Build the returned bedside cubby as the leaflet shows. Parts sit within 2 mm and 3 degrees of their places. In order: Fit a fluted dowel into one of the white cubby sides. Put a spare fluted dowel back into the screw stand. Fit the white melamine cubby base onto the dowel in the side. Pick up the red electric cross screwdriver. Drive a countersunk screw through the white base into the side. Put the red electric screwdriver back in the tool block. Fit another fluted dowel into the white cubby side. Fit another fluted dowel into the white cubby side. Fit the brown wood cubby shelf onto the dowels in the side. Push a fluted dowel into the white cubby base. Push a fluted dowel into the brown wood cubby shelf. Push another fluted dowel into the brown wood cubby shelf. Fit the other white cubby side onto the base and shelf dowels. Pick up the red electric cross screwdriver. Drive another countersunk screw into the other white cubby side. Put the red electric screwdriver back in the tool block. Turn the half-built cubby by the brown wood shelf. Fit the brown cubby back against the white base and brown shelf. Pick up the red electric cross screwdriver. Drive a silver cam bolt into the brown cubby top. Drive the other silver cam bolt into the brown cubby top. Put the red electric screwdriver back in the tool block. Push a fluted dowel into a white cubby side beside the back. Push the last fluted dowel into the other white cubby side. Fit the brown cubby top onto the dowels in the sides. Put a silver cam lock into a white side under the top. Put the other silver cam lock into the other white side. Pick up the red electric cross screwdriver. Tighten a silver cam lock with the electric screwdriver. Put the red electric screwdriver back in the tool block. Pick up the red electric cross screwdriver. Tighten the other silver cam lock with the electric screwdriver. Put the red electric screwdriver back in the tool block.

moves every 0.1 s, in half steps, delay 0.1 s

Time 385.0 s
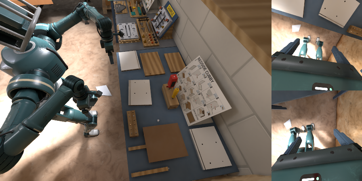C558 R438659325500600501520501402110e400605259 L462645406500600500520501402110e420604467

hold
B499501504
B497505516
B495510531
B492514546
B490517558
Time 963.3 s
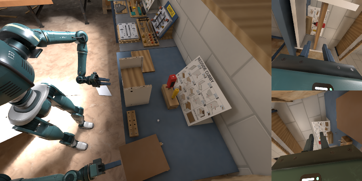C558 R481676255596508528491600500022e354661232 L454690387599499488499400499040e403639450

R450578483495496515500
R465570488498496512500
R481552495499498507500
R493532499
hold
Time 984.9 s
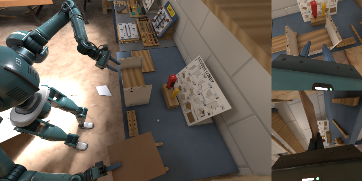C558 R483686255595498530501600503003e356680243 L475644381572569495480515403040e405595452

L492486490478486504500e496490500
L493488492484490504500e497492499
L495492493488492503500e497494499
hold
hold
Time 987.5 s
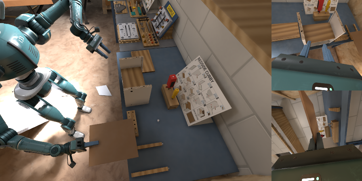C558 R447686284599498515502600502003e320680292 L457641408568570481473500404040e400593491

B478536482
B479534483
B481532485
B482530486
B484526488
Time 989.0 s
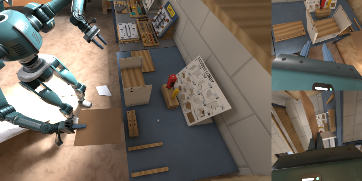C558 R428686304600498506502600502003e302680324 L449641426566570475464500407040e400593514

R501494502500498500500 L497500497501502497486
R500484504500492500500 L494498491504504494500
R499462509499484498500 L486494482509510486500
R500440515499474498500 L477492470516516476500
R500418522497464499500 L470488456523522467500
R500402526498458501500 L464486448528526461500
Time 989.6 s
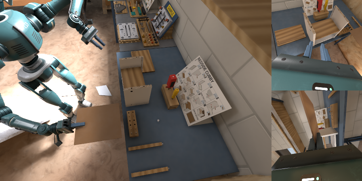C558 R428676307598498521501600502003e303672315 L446640422573563474456514411026e402590508

R498394527498454501500e531434447 L461486445529528458500e512468433
R498394527500454500500e541436458 L458486443529528458500e508466428
R497398525500456500500 L458484443529528458500e505468425
R497404525497458499500 L457484442529528458500
R497424520497466499500 L457484442529528458500
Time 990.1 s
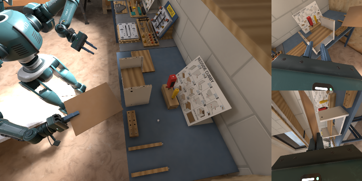C558 R427648314580500560500600500003e315656305 L435636406586540467449555433026e405582489

R500446515500476500500 L455486440529528458500
R499470507502488499500 L455486440529528458500e488474421
R499486503 L455484440529528458500e480472424
L454484439531528458500e475476426
L454486439529528458500e472478429
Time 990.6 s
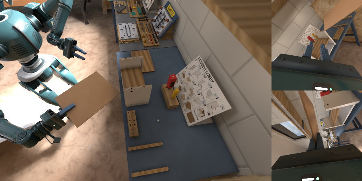C558 R427638317570500572500600500003e320652305 L421632388585515450466589469026e401575468

L454488439529528460500e468478435
L455488440528528461500e466478441
L467490440525524464500e469482450
L485490439520520470500e476490460
L511494440514514481500e484498472
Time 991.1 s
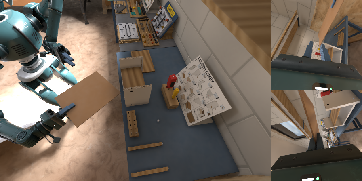C558 R427638317570500572501600500003e320652305 L412629371574501433495600497026e393571453

L531496442507508491500e496506478
L539498452
L535500464e516522496
L523502478500500500500e519524503
L512502491e516518507
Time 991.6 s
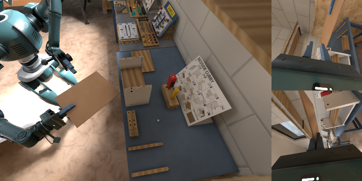C558 R427638317570500572500600500003e320652305 L420628360572500430500600500026e395575449

Le509508505
R500498500 L500498500
hold
L500500500
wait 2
L501506497
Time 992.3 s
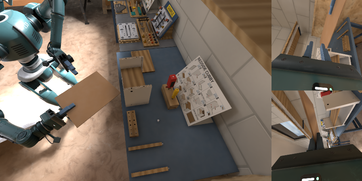C558 R427638317570500572500600500003e320652305 L421628359572500430500600500026e396576450

L502516495
L506534489498502501500
L509548486496502501500e533560491
L510550483e540572497
L516540481498500501500e532566500
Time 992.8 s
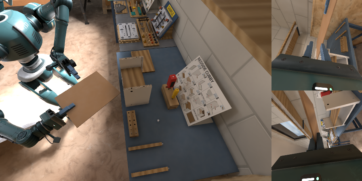C558 R427638317570500572500600500003e320652305 L422638356571499429499600498026e401587448

L522524474
L529510469
L535500463498502501500
L538500461e509530496
L537500464501500502500e509532496
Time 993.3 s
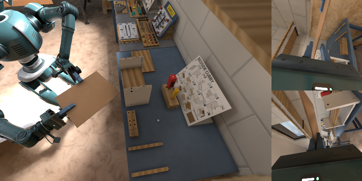C558 R427638317570500572501600500003e320652305 L431641347570499429499600497026e404596446

L531500470503500501474
L520498479
L511500489
L503500497
hold
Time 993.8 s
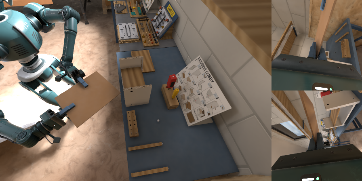C558 R427638317570500572500600500003e320652305 L436641342571500429499600498003e405599444

hold
R499498498500498500515
R493498492
R483500483
R464502465
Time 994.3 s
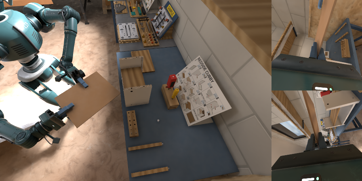C558 R425638315569500572500600499018e319651304 L436641342570500429498600498003e405599444

R449500447
R441500439
R446502446
R464500463
R481500480
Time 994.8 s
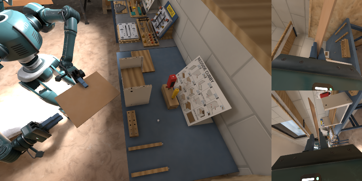C558 R412638302569500572500600499018e311650301 L436641342570500429498600498003e405599444

R493498492
R497500499
hold
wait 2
B503501500
B510504500
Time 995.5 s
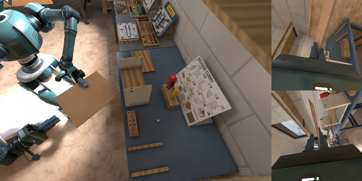C558 R411638301569500572500600499018e311649301 L436641342570500429498600498003e405599444

B520508499
B531512499
B541516499
B549519499
B555522498
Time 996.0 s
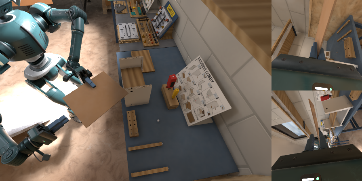C558 R430638300569500572500600499018e330649301 L455641342570500429498600498003e424599444

B559524498
B561524498
B561524498
B559523498
B555522499
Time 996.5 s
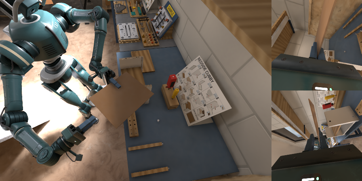C558 R465638300570500571500600499018e364649301 L490641341570500428498600498003e460599443

B549520499
B542517499
B534513499
B524509499
B513505499
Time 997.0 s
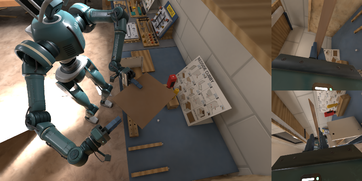C558 R487638300570500571500600499018e387649301 L511641341569500428498600498003e482599443

hold
hold
hold
hold
hold
